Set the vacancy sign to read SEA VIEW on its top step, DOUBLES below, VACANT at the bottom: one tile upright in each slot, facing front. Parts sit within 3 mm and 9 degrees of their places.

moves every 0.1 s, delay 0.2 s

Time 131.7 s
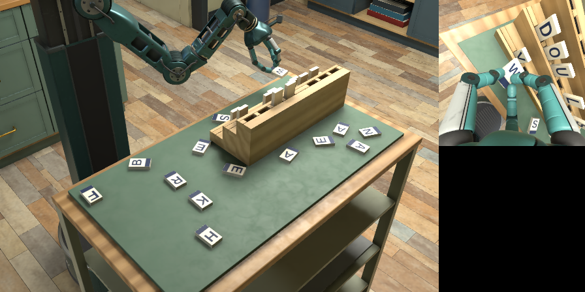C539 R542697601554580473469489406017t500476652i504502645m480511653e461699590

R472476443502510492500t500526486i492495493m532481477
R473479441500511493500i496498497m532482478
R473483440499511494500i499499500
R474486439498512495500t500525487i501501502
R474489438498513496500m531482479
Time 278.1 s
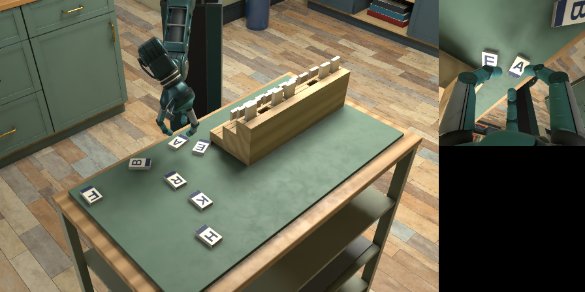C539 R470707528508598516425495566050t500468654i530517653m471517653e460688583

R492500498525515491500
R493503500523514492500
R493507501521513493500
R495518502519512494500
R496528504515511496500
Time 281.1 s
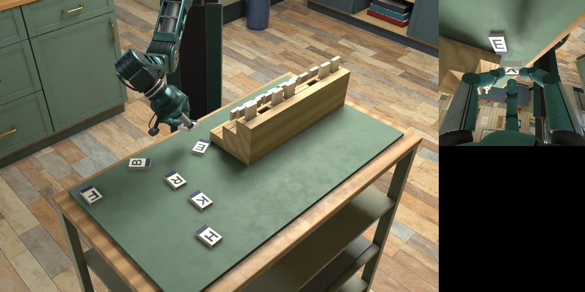C539 R477698529534586539437490577018t500477653i520512653m496503646e457680577

R538466512473486501500t500523488i471484482m507496494
R543466515471485501500m504498497
R546466517471485501500m501500500
R550467520471484500500t500522489i472484483m499501502
R552470522471483500500
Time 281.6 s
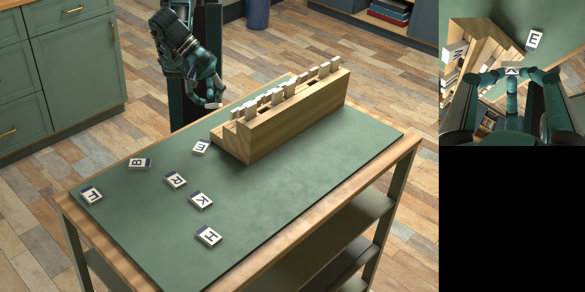C539 R498681535527596500420523555018t500477653i521512653m505497639e469686580

R555474524471483500500
R555476525472483499500t500521490i474485484m499501501
R555480527474484498500t500520490m498501501
R555484529476484497500i475485485
R555489530479485497500
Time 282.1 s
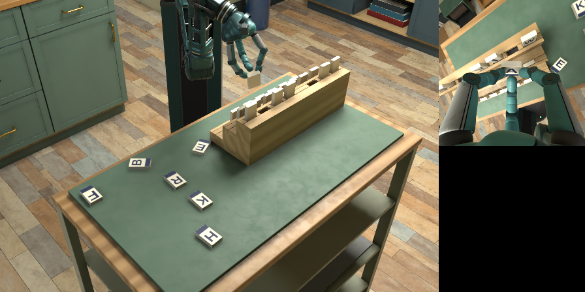C539 R529667548535583458410542507016t500477653i521512653m503499641e486690586

R555493531481485498500t500518492i477487487m498501502
R555503532485486499500t500513494i483490491m492504505
R553513531488488501500t500510496i487492494m490506507
R546524528492490503500m491505505
R536532523496492505500m496502502
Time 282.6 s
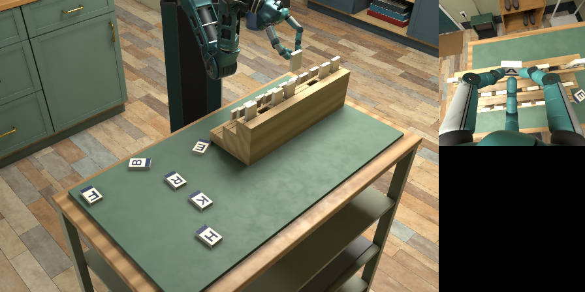C539 R555666563548570446412541476017t500477653i521512653m496502646e502698603

R522533514499495504500t500513494i483490491m502499498
R510527506501497503500t500511495i485492493m501499499
R502516502
Rt500512495i485491492
Ri484491492
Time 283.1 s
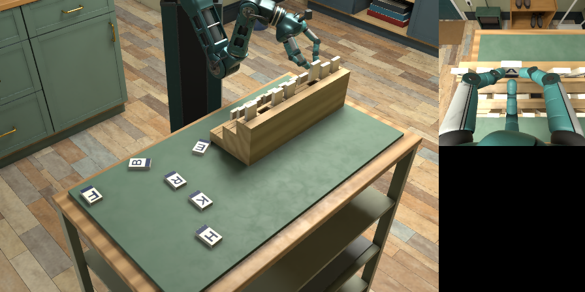C539 R565680569548571448412535467019t500477653i521512653m494504647e502704615

Rm501500500
R500500500
R500501500500499499500
R500503499500498498500
R500505499
R500507500500499500500
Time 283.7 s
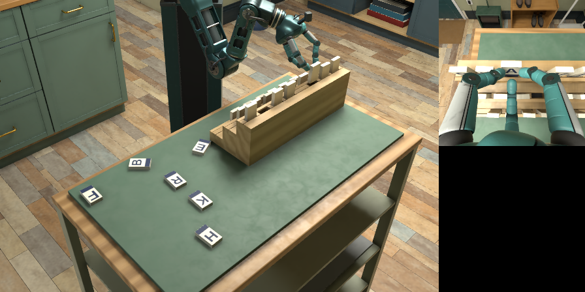C539 R566681570549571449413536466019t500477653i521512653m494503647e500705615

R500508500
R500509500
R499509501
R498508501
R499504501
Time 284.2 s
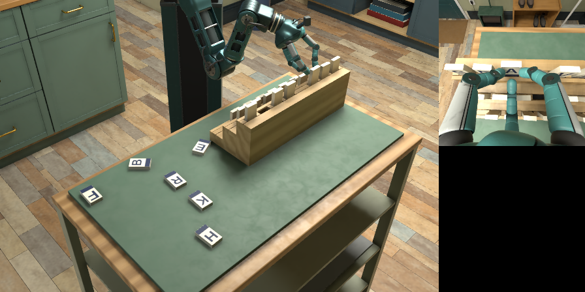C539 R566685569550570450414536465019t500477653i521512653m494503647e498707618

hold
hold
hold
hold
Rt500511495i485491493m499501500
Rt500506497i490495495m494504502
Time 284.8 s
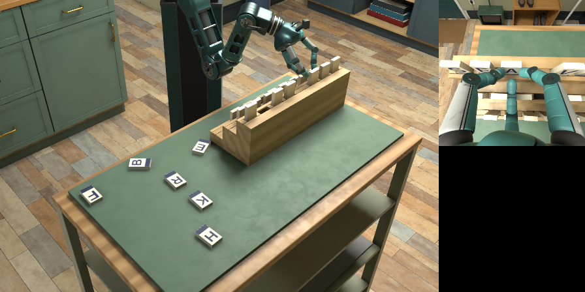C539 R565686570550570449414536465019t500477653i521512653m494503647e497708618

Rt500496499i501500498m484509505
Rt500490499i508504499m479512505
Rt500489500i510506500m482510504
Ri509505501
Rt500497501
Ri501501500
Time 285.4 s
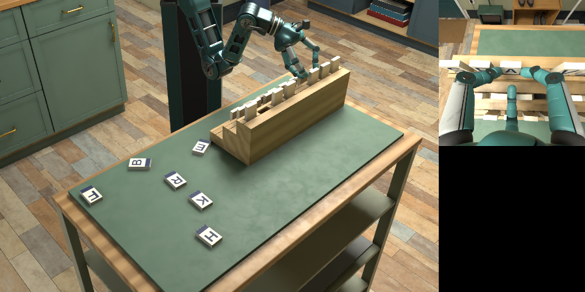C539 R565686570550570449414536465046t500468652i527516652m474515652e497708618

hold
hold
R499499500
hold
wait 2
R493494507t500495500i504502500m495503500
